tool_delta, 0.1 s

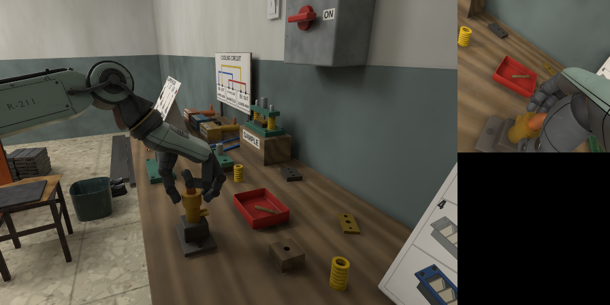R -86 282 510, 0 100 -1, 98 0 21, 44, tips 19 24 148, 31 87 150, 8 88 150, -13 48 80. Camera 396, -1 35 94, 100 3 0

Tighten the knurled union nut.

R500500501500501474501t500500500i500500500m500501500r500500499
